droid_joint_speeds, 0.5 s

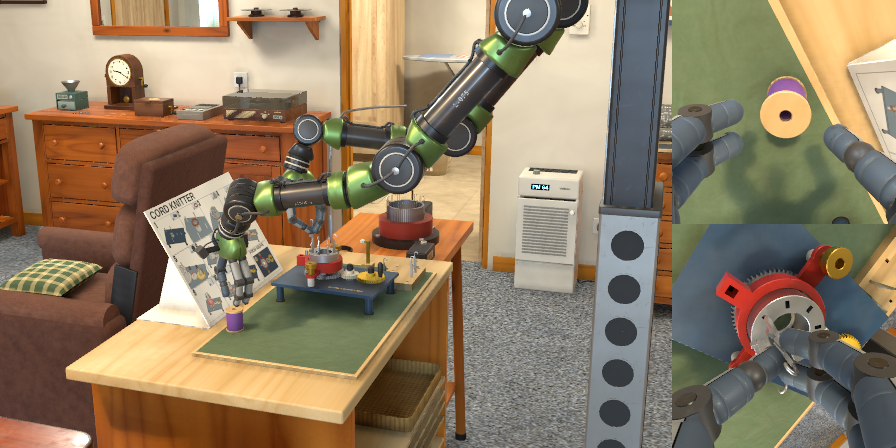R joints -19 31 67 14 -78 160, 613 -16 181, -29 -11 -95, -72 -64 29, 0, tips 0 -6 145, 12 6 146, -12 4 146. L joints 6 33 48 30 -54 127, 700 249 94, -3 2 -100, 82 -57 -3, 52, tips 0 35 146, 12 -34 147, -12 -34 147. Torso joints 804. Base. Camera -162 1936 795, 33 -90 -28, -94 -34 -1

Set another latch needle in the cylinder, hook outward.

[0.00, -0.01, -0.02, 0.00, 0.03, -0.01, 1.00, 0.000, 0.000, 0.000, 0.000, 0.000, 0.000, 0.000, 0.000, 0.000, 0.00, 0.00, 0.00, 0.00, 0.00, 0.00, 0.59, 0.000, 0.000, 0.000, 0.000, 0.000, 0.000, 0.000, 0.000, 0.000, 0.000, 0.000, 0.000, 0.000]
